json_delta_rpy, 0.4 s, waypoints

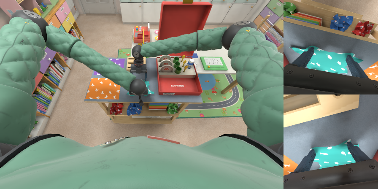R 641 23 776, -34 0 -94, -1 -100 0, 91. L 515 20 776, 34 0 -94, 1 100 0, 92. Base. Head 0 60. Camera 129 0 1452, 49 0 -87, 0 -100 0

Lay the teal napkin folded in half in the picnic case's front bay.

{"right": {"position": {"x": -2.9, "y": 0.1, "z": -2.4}}, "left": {"position": {"x": 3.1, "y": 0.3, "z": -3.2}, "rotation": {"roll": 0.0, "pitch": 0.1, "yaw": 0.1}}, "base": {"forward": -0.1, "left": 0.0, "turn_left": 0.0}}
